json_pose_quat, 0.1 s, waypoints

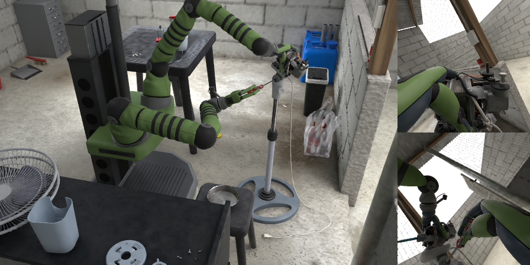R 592 144 860, 71 67 21, 57 -72 39, 9, tips 6 34 146, 22 48 140, 5 69 144. L 744 260 939, 29 38 -88, -45 -76 -47, 83, tips 14 7 143, 23 -95 143, 6 -86 143. Camera 788 -1491 1712, -23 79 -56, 96 26 -3
{"right": {"position": [0.592, 0.144, 0.860], "rotation": [0.135, -0.524, -0.347, -0.766], "gripper": 0.009, "thumb": [0.006, 0.034, 0.146], "index": [0.022, 0.048, 0.140], "middle": [0.005, 0.069, 0.144]}, "left": {"position": [0.744, 0.260, 0.939], "rotation": [0.228, -0.932, 0.265, -0.092], "gripper": 0.083, "thumb": [0.014, 0.007, 0.143], "index": [0.023, -0.095, 0.143], "middle": [0.006, -0.086, 0.143]}}

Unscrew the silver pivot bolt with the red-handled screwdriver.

{"right": {"position": [0.594, 0.145, 0.861], "gripper": 0.000, "thumb": [0.009, 0.059, 0.142], "index": [0.022, 0.048, 0.141], "middle": [0.005, 0.042, 0.131]}, "left": {"position": [0.743, 0.259, 0.943], "rotation": [0.227, -0.933, 0.265, -0.092], "gripper": 0.068, "thumb": [0.016, -0.025, 0.144], "index": [0.022, -0.081, 0.145], "middle": [0.006, -0.067, 0.138]}}
